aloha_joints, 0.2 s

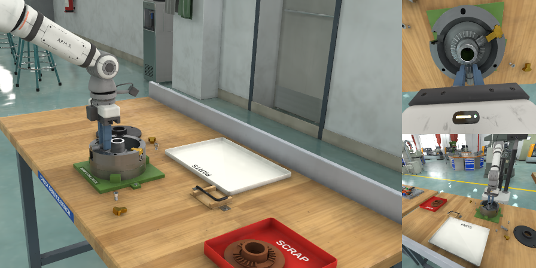R joints -10 10 112 0 58 6, 493 78 99, 0 0 -100, 7 -100 0, 17. Torso joints 347. Camera 98 -1075 580, 49 80 -35, 86 -51 4
[-0.177, 0.170, 1.955, 0.003, 1.015, 0.110, 0.15, 0.347]

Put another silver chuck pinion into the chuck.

[-0.177, 0.174, 1.961, 0.003, 1.006, 0.110, 0.00, 0.347]
